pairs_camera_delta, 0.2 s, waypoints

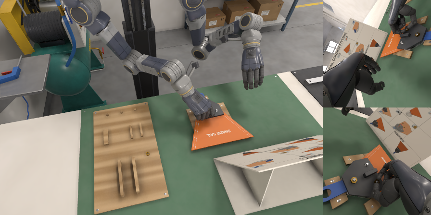R 168 31 846, 17 59 79, 75 45 -49, 1, tips 19 36 106, 19 60 107, 7 43 69, -10 40 62, -21 39 56. L 355 -99 833, 28 80 54, 34 -61 72, 30, tips 15 -24 125, 21 -69 126, 4 -69 125, -12 -70 122, -27 -72 109. Base. Camera 699, -3 -62 -78

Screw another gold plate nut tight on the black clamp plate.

R: position x=+1 y=+0 z=+0 rotation rx=+3.2 ry=+10.0 rz=+13.6 grip=-1 thumb thumb_x=+1 thumb_y=+16 thumb_z=-10 index index_x=+2 index_y=-13 index_z=-7 middle middle_x=+0 middle_y=+0 middle_z=-3 ring ring_x=+0 ring_y=+0 ring_z=-3 little little_x=+1 little_y=+1 little_z=-1 | L: position x=+1 y=+0 z=+0 rotation rx=+0.0 ry=+0.1 rz=+0.0 grip=-1 thumb thumb_x=+0 thumb_y=+0 thumb_z=+0 index index_x=+0 index_y=+0 index_z=-1 middle middle_x=+0 middle_y=+0 middle_z=+0 ring ring_x=+0 ring_y=+0 ring_z=+0 little little_x=-1 little_y=+1 little_z=+0 | base forward=+0 left=+0 turn_left=+0.0
